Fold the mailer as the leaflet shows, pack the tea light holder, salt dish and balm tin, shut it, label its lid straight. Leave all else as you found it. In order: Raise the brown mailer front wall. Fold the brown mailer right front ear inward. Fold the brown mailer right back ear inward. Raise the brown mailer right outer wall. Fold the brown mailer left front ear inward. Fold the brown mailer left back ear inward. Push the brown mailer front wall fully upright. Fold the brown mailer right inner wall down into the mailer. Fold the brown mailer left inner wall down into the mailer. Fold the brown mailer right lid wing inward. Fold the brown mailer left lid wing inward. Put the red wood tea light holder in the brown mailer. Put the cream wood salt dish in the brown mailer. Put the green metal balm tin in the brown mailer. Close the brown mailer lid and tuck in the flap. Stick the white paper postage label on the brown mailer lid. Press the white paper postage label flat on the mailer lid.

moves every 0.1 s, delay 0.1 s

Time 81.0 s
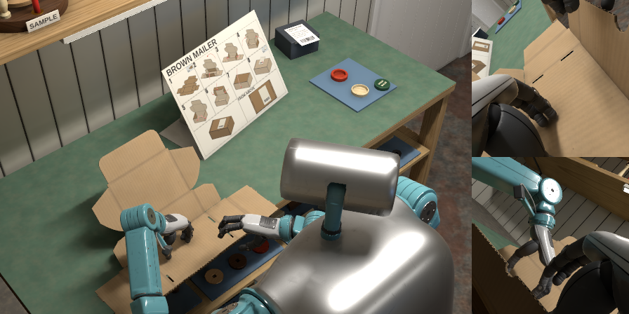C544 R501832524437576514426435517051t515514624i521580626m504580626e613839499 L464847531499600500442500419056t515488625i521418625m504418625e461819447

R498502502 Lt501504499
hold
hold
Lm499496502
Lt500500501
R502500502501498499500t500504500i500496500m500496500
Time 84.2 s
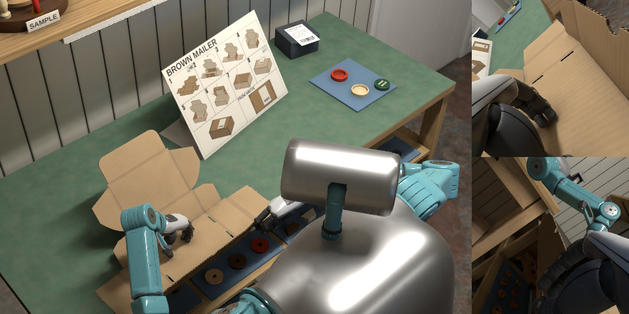C544 R520842546455589494426459446009t515534625i521558625m504559625e626806552 L464847531500600500442500419049t515483624i521419625m504420624e461819447

R469490517494497494500
R467491508493496492500
R467493497493496492500
R470496487493496493500
R474503480495498495500e473503503
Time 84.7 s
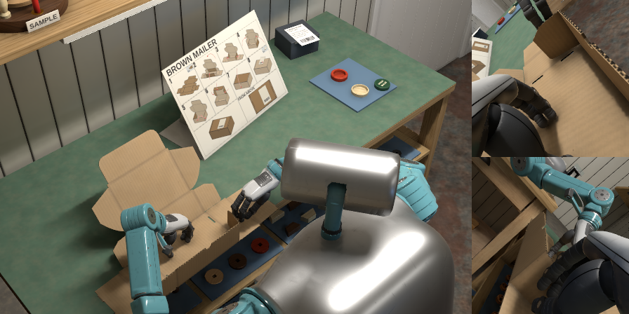C544 R505838549466592481426462445009t515534625i521558625m504558625e604809558 L464847531500600500442500419049t515483624i521419625m504420624e461819447

R480508475498499498500m500502500
R489512472m500501500
R496510475i500502501
R501499489
R504485506m500499500
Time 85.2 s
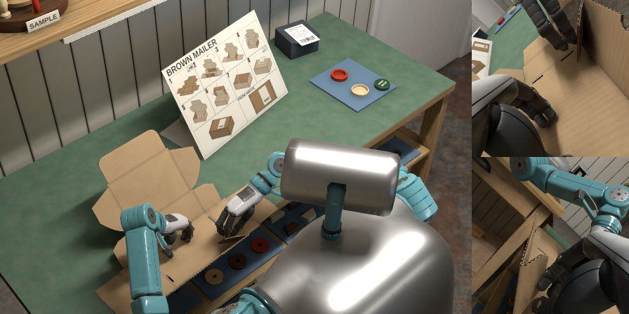C544 R499841535470593478425463445010t515534624i521558625m504559626e600811556 L464847531500600500442500419049t515483624i521419625m504420624e461819447

R510474517i500501500
R511468524
R504467529500502499500
R496472530500503499500i500499500
R495485519499502500500i500499500
